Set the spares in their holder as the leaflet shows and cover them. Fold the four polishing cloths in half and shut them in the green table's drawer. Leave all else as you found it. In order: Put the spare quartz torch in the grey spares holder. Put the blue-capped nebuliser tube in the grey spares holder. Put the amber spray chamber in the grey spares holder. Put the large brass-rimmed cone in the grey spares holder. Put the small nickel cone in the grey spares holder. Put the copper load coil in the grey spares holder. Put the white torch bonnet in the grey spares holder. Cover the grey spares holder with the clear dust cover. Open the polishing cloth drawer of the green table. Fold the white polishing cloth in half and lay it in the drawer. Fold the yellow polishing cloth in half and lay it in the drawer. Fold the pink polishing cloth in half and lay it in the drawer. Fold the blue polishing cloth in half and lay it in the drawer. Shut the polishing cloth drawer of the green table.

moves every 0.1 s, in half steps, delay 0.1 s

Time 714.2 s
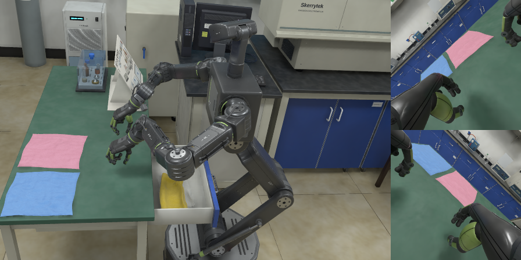C533 R437756634500600500403500476028t515525624i524569626m506568625r490540566l479539559e479718714 L443759578500600500600500500027t515474624i524432625m506432625r490460566l479461560e505703511

R446494505 L444494509e469490528
R446496505e488488488 L447496508500498500500e474492529
R446498505 L445496507e473498531
R446498505 L445498507
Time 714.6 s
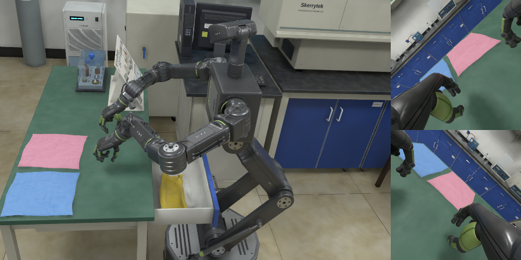C533 R424756635500600500403500476028t515525624i524569626m507569625r490540566l479539559e477716712 L430758580500600500600500501028t515474624i524431625m506431626r490460566l479461560e498702517

R449500505 L445498507
R449500505 L447500508
R449502505 L448504509
R450506503 L447508511
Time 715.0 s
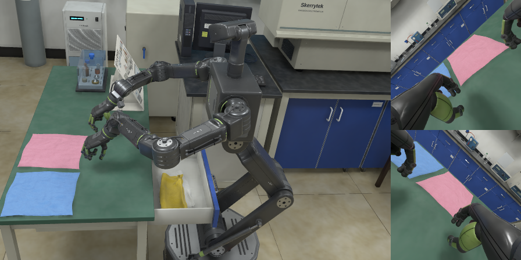C533 R412756636500600500403500476028t515525624i524569626m507569625r490540566l479539559e475714708 L417758581501600500600499501028t515474624i524431625m506431626r490460566l479461560e493702524

R451510504 L446508510
R451510504 L447510508
R456510504 L453510509
R464510502 L460510509
